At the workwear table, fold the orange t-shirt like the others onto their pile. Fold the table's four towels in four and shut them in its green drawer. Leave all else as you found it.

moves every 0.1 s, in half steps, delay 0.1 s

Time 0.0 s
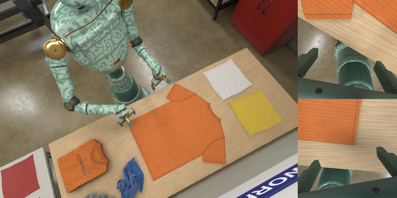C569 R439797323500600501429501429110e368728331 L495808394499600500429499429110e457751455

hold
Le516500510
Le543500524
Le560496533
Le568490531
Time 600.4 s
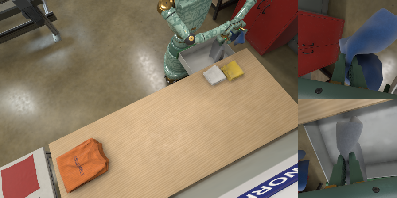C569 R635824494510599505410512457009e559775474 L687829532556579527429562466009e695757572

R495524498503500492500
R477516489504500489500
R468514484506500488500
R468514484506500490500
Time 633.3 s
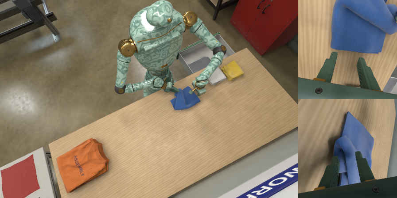C569 R535839392580558483556418488032e422795384 L568817377500600500456500590040e607768438

R525498497
R526500494
R518500496500500500497
R506498499500500500497
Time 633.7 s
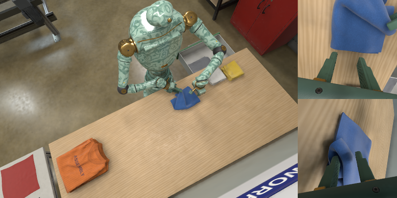C569 R540839390580557483556418488029e427796383 L568817377500600500456500590040e607768438

hold
hold
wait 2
R500496500
R503494501
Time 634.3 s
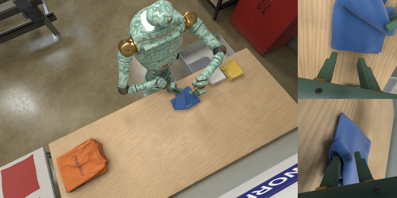C569 R540839391580557483556418488029e427796383 L568817377500600500456500590040e607768438

R507494501
R511496499
R513498498
R512500501500500500495
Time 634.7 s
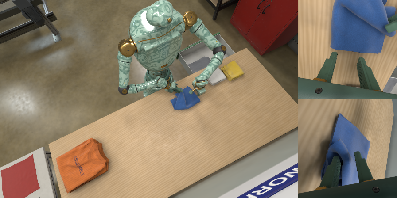C569 R542838390580557482556418488029e429796383 L568817377500600500456500590040e607768438

R505502502
R499502503500500500494
R496502502
R496504502500500500492
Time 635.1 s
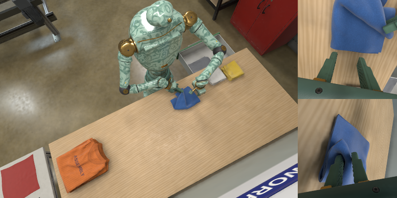C569 R543838391580557482556418488018e429796383 L568817377500600500456500590040e607768438

R496504502
R496504502500500500495
hold
R496504500
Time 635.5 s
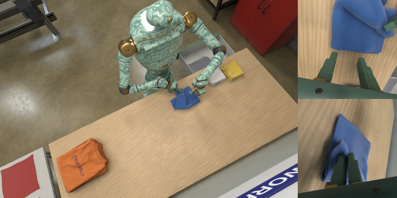C569 R542839391580557483556418488006e429796383 L568817377500600500456500590040e607768438

R496504500
R496504502
R498502501500500500490
hold
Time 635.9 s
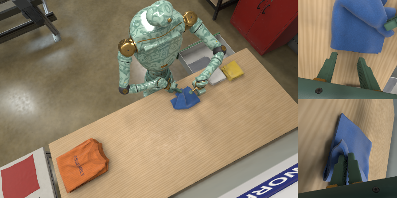C569 R542840391580557483556418488005e428797384 L568817377500600500456500590040e607768438

hold
R488484499501498502500
R476468496502494504500
R471462496502492504500
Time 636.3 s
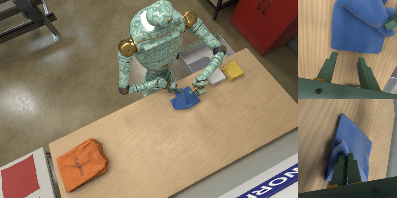C569 R540838390580558484557419488005e426794381 L568817377500600500456500590040e607768438

R471464496500492504500
R467474492500490504500
R462486490501486502500
R459490489501484502500
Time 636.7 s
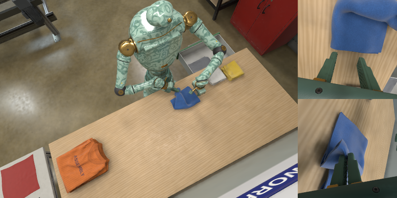C569 R533832389579560489560420492005e419785376 L568817377500600500456500590040e607768438

R459492489501484502500
R459492489501484502500
R459494489499484503500
R456504488499478503500
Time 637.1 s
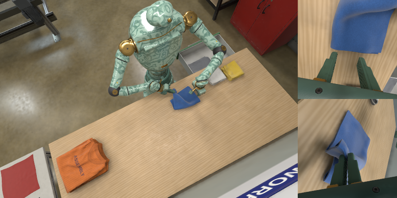C569 R524830386579561499561421499005e412775371 L568817377500600500456500590040e607768438

R454516487501474502500
R452520483500474500500
R454520482500474500500
R464522484500478500500
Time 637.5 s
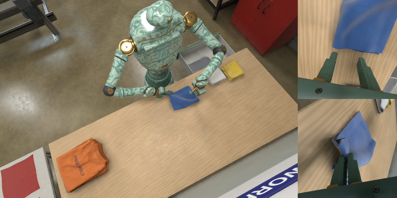C569 R514833383578561513560421510005e410761366 L568817377500600500456500590040e607768438

R475526485498484501500
R481528489499486503500
R484526490499486503500
R490516494498490501500
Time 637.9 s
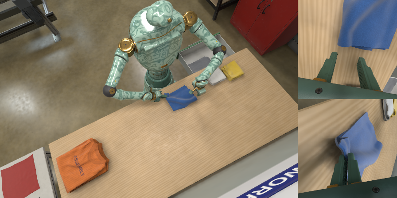C569 R509839380576561522559421517005e417753360 L568817377500600500456500590040e607768438

hold
R498500501
hold
R500500500500500500510
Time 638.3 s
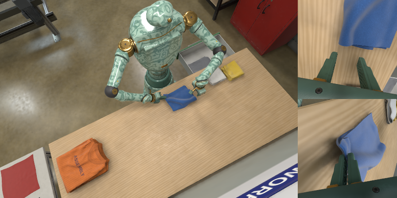C569 R508840379575561524559421519005e418753360 L568817377500600500456500590040e607768438

R498500501500500500505
R498502501500500500512
R498502501
R496500500500500500509
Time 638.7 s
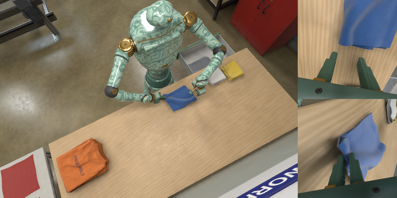C569 R507841379575561524559421518020e418753360 L568817377500600500456500590040e607768438

R484496494
R473492491
R468490489
R469490491
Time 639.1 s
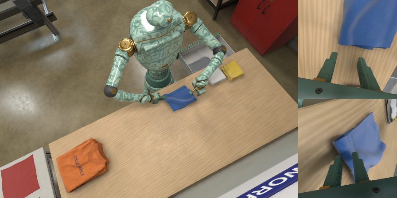C569 R503840378575562524559421518021e415750360 L568817377500600500456500590040e607768438

R481494493
hold
hold
hold
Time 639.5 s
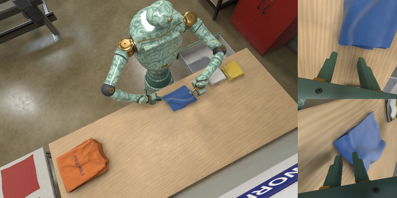C569 R500839377575561524559421518021e414748361 L568817377500600500456500590040e607768438

R499492503498508510507 L499504516499512503500
R498484501496514520513 L497508530497522504503
R496478502495518522500 L496510538497524504500
R497480504495518522506 L496510538500526504500
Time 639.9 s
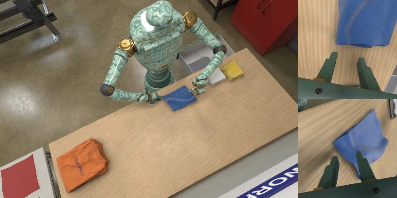C569 R500837377571569518567427516034e411746362 L567818381498600499466500594043e610770442

R495482503498518523500 L493512537500526504500
R496480502498518523505 L493512537500524504500
R496480502495520522500e495504503 L495510536500524504500
R499480503495520522500e498510501 L493510537498526505503
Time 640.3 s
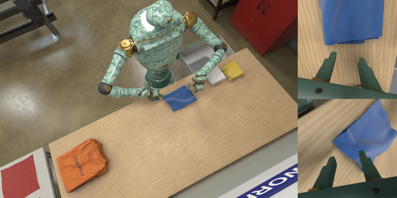C569 R499832377559580507580440507045e409745362 L566821389495600499484500599043e612773449

R504486505498520523500 L483512533495526503500
R513494509501522526500 L471516527492526497500
R517498512504524527500 L466518525489526496500
R517498512504524527500 L466516525490526498500
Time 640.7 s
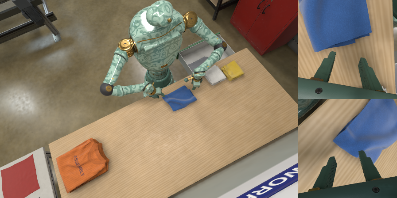C569 R500830379544590498590456493045e418745359 L562824396494600496504505600046e612777453

R517496512503524525500 L467516527490526498500
R517496512504524527500 L464516526489526496500e487530520
R518496514504524527500 L464516526488526497500
R515496513503522525500 L467514525490524498500
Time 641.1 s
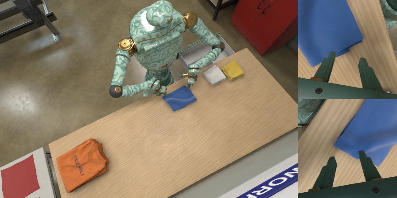C569 R504830381524597495594475475045e436742355 L554827401495599488524512596046e610783457

R511496508502512514500 L481510516495514498500
R504498503501504506500 L491502504
hold
hold
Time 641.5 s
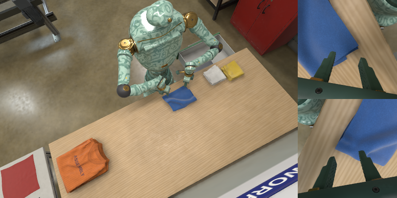C569 R506829383514599495593485467045e442740354 L551829404495599485533516593046e609784458

hold
hold
L503500501
hold
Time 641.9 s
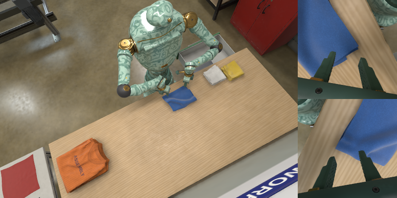C569 R506829382514599495593485467045e442740354 L551829404495599485532516593046e609784458

hold
hold
R496516502 L498516501500500500497
R494532501 L497532504
